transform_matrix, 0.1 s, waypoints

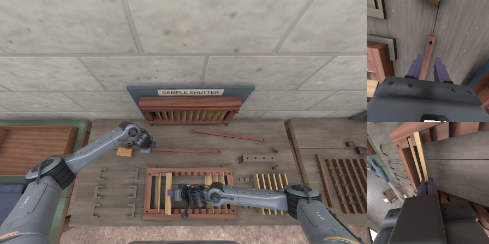R 153 66 75, 1 64 -76, 0 -76 -64, 7. L 393 196 56, 0 0 -100, 100 -1 0, 34. Base. Head 0 69. Camera 216 0 943, 36 0 -93, 0 -100 0
right matrix: 1.000 0.003 0.006 0.153 -0.002 -0.764 0.645 0.066 0.007 -0.645 -0.764 0.075; gripper: 0.007
left matrix: 0.011 1.000 0.001 0.393 1.000 -0.011 0.004 0.196 0.004 0.001 -1.000 0.056; gripper: 0.034
base: 0.000 0.000 0.000
head: -0.002 1.200

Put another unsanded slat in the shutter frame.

right matrix: 1.000 0.013 0.014 0.154 0.001 -0.768 0.641 0.084 0.019 -0.641 -0.767 0.053; gripper: 0.000
left matrix: 0.010 1.000 -0.002 0.392 1.000 -0.010 0.000 0.196 0.000 -0.002 -1.000 0.057
head: 0.005 1.200
